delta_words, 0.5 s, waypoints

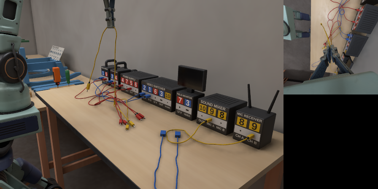R -137 3 1057, 4 100 -5, 44 3 90, 2. Base. Camera 415, 0 30 95, 100 0 0

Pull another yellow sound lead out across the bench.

R right 83 down 51 away 26 tipaway 3 tipright 4 close 2
